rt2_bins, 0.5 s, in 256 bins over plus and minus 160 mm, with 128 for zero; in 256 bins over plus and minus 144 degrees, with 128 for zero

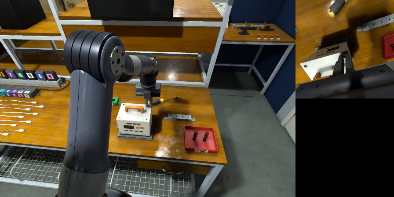R 539 -108 152, -2 0 -100, 1 -100 0, 8. Base. Camera -9 -187 710, 72 11 -68, 13 -99 -3

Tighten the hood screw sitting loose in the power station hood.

0 129 128 128 128 128 178 203 128 128 128
